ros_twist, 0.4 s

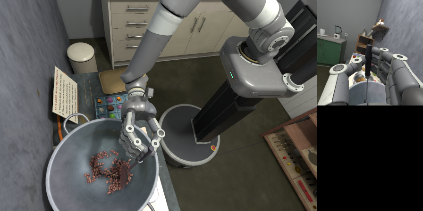R 555 380 461, -5 99 10, 97 2 24, 9, tips 0 -22 175, 30 11 178, 0 11 178, -30 11 178. Base. Camera 615 505 950, -21 -47 -86, -98 11 18

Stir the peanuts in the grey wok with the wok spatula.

twist: {linear: {x: -0.062, y: 0.008, z: 0.050}, angular: {x: -0.18, y: 0.33, z: 0.02}}
gripper: {position: 0.000}
thumb: {thumb_x: 0.000, thumb_y: 0.000, thumb_z: 0.000}
index: {index_x: 0.000, index_y: 0.000, index_z: 0.000}
middle: {middle_x: 0.000, middle_y: 0.000, middle_z: 0.000}
ring: {ring_x: 0.000, ring_y: 0.000, ring_z: 0.000}
cmd_vel: {linear: {x: 0.000, y: 0.000}, angular: {z: 0.000}}
